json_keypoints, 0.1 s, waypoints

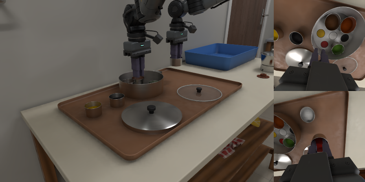R 260 -166 121, 0 0 -100, 0 -100 0, 22. L 252 83 107, 0 -1 -100, 0 -100 1, 13. Base. Camera -276 576 326, 69 -62 -37, -68 -73 -4
{"right": {"points": [259.4, -165.9, 240.7, 259.7, -144.8, 120.7, 259.7, -187.2, 120.7]}, "left": {"points": [251.8, 83.4, 226.9, 251.9, 66.3, 107.0, 251.8, 98.9, 106.8]}, "base": [0.0, 0.0, 0.000]}

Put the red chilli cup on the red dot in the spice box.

{"right": {"points": [257.4, -113.2, 240.7, 257.5, -91.4, 120.7, 257.4, -135.0, 120.7]}, "left": {"points": [256.1, 136.4, 226.9, 256.2, 120.2, 106.9, 256.2, 152.7, 106.9]}, "base": [-0.4, 0.2, 0.000]}
